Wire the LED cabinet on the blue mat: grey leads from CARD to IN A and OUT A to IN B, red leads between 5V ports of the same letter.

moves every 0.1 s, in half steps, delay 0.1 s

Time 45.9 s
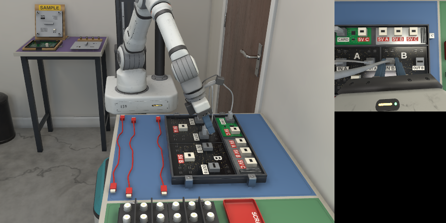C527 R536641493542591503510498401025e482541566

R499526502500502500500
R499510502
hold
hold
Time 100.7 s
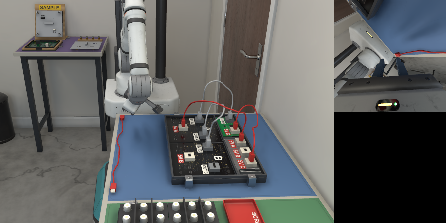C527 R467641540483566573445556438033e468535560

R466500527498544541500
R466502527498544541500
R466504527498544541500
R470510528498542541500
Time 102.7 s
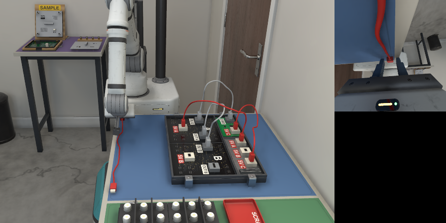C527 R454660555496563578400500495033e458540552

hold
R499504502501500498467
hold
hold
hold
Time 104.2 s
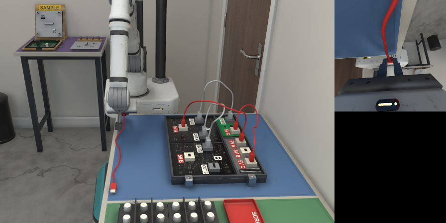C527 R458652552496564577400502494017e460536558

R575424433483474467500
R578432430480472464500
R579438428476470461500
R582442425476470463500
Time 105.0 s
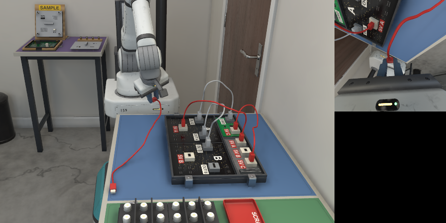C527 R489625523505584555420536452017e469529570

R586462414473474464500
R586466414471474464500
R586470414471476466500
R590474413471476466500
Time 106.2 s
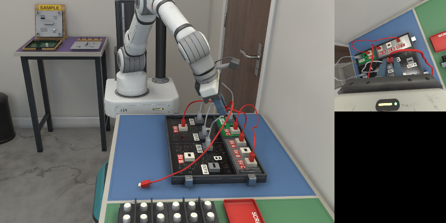C527 R546615477546588514486523404017e485544553

R572582524472480477500
R558590537475482480500
R544596541481486486500
R532598537490492493500
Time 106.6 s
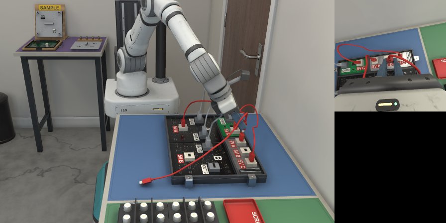C527 R561630480558581505502505400017e490545554

R519576525495496496500
R507546513
R499518504
R499506502
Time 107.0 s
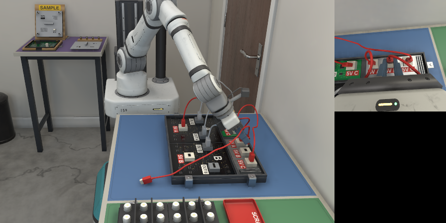C527 R566645486561579504507499400017e493548553

hold
hold
R500500500
R501504498
R503508499501500503500
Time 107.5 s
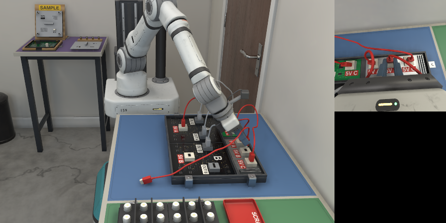C527 R566646486561579504507500400017e493548553

R503512499
R502512501
R499512502
R497512501
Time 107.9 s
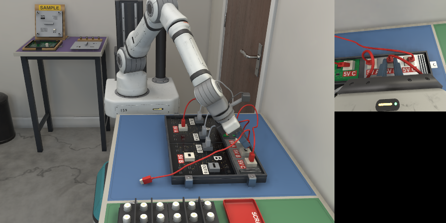C527 R566648486560580504507500400017e494549552

R500512500
R500514500
R500516500
R500520500
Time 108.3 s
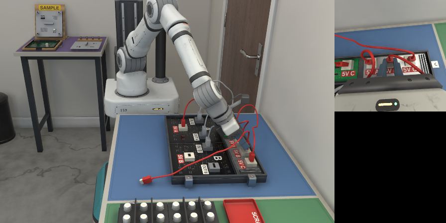C527 R566650486561579504507500400017e494550551

R500522500
R500526500
R500530500
R500528500
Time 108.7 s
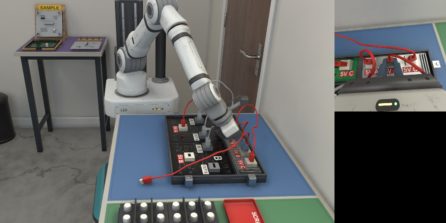C527 R566651486561579504507500400017e495551550

R500532500
R500538500
R500542500
R503504497501500503500
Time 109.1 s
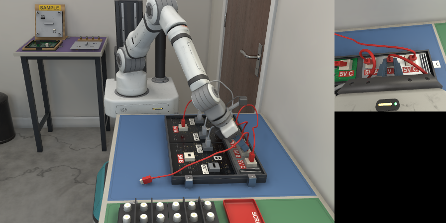C527 R566651486563578504507499400017e495551550

R503504499501500504500
hold
hold
hold
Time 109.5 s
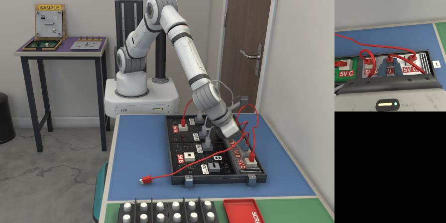C527 R566651486561579504507500400017e495551550

hold
R500500500501500504500
R500496500
hold
R500496500
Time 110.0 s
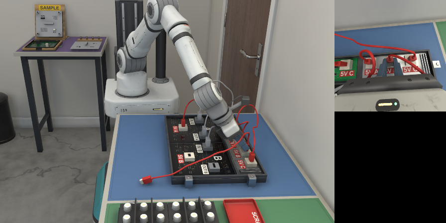C527 R566651486560580504507500400017e495551551

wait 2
R500498500500500500518
R500496500
R494482500
R485460500
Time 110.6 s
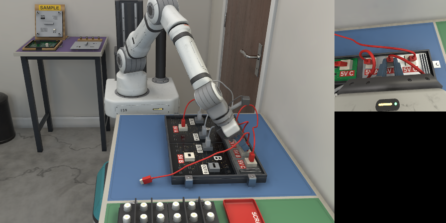C527 R566651486560580504507500400022e495551551

R476422495
R471392491
R472378483500500508500
R472382475499498516493
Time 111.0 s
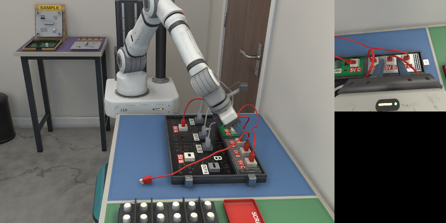C527 R562637485560580504507500400035e490544555

R463408465500498527500
R446440458500498534500
R424472449498498541500
R404494445498496547500
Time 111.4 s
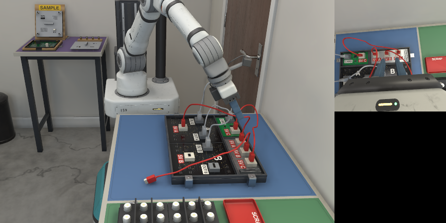C527 R554617478545589505508501400028e488542557

R389514445497496551500
R385530445497498551500
R386544450494498553500
R385554454494498553500
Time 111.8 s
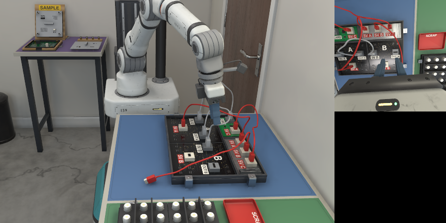C527 R533619467513599503509502400028e488548550

R385560458494500553500
R387564459494502553500
R391570460494502553500
R394576463492500552500
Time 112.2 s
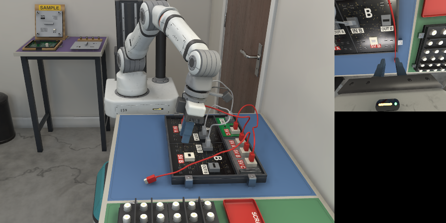C527 R510630458477597500508502400028e489556543

R405582468493500544500
R422582476496500532500
R450568486499500516500
R475544494
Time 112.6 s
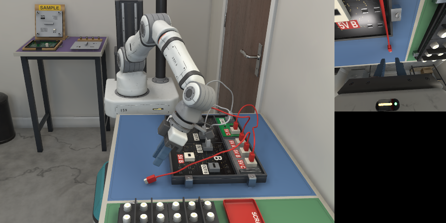C527 R490645451449586496507500400028e489565536

R491518501499500502500
hold
hold
R500500500
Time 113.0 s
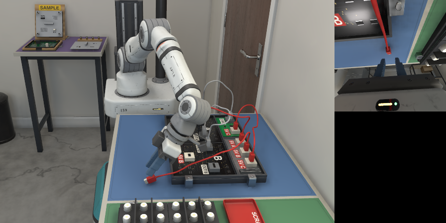C527 R487651451446584496507500400028e489568535

R500502500500498500500
R501510503499490502500
R503518505498482506500
R503526505501484504500
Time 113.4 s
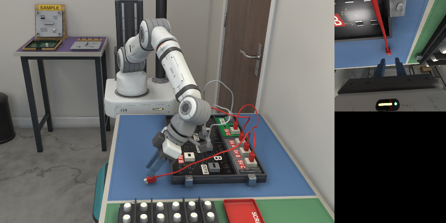C527 R487652450446584495510500400028e489568535

R503534503
R502530501
R504520501
hold
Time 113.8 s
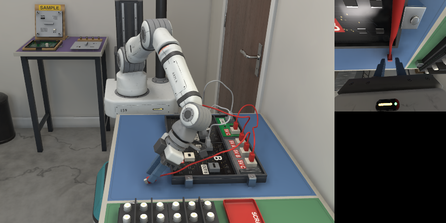C527 R488658451445583491517501401028e490568535

hold
R500500500
R500500500500500500472
hold
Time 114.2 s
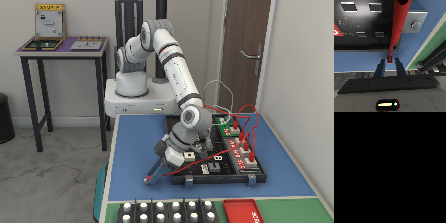C527 R488659451445583491517501401028e491569535

hold
hold
hold
hold
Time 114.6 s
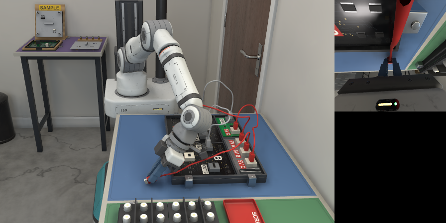C527 R488659451445583491517501401012e491569535

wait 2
R499482502
R501462503501498498500
R506446506509488492500
R512442510521478486500
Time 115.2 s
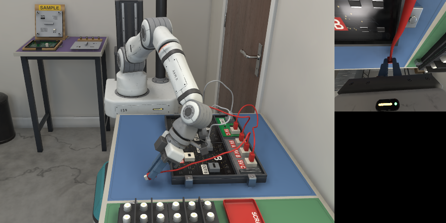C527 R488654451446583491518501402012e490567536

R521450515529468480500
R528460519533464475500
R535468521536462473500
R540472521536462473500
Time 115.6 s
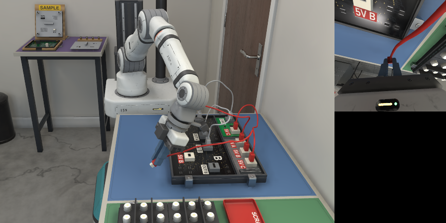C527 R493645455460592498541516410012e487561539

R544476520536462473500
R545478522534460471500
R545478522534460471500
R545478522534458471500
